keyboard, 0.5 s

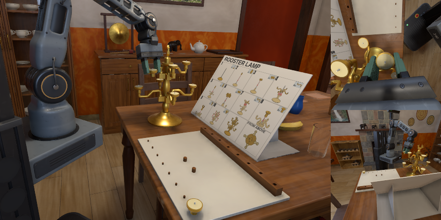R -47 180 947, 17 95 -28, -88 2 -47, 38. Base. Camera 1211, 1 35 94, 100 -4 0

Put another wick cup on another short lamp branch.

> a23 r33 w86 q1 x10
